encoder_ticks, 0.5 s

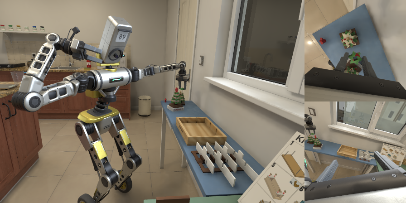R joints 59 72 30 138 -58 87 7, 230 -213 1236, 69 66 -29, 71 -56 42, 110. L joints 92 106 -79 86 -101 100 69, 245 664 950, 0 17 -99, 100 2 0, 41. Torso joints 334. Base. Camera 957 -771 1276, -56 78 -28, 80 59 3
2722,2862,2386,3615,1390,3042,2131,110,3098,3249,1152,3024,899,3184,2833,41,334,0,0,2048

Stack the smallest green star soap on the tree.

2722,2863,2386,3615,1390,3041,2131,110,3087,3276,1139,2921,888,3137,2723,1,334,0,0,2048
